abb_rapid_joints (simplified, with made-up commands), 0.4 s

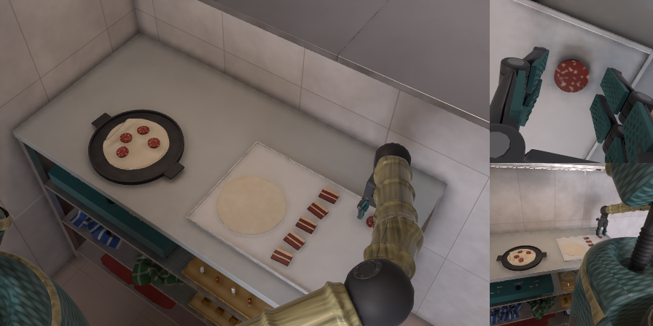R joints 117 41 40 77 -61 -66 20, 874 -410 45, -1 0 -100, 2 -100 0, 55. Torso joints 552. Camera -16 -600 1340, 51 35 -78, 55 -83 -1
MoveAbsJ [116.6,40.5,39.9,77.2,-60.7,-66.1,20.2], v10, fine, tool0;
g_MoveTo 54.9;
Set_torso [552.4];

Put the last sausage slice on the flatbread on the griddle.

MoveAbsJ [115.4,40.3,39.4,76.9,-60.7,-64.8,20.0], v50, fine, tool0;
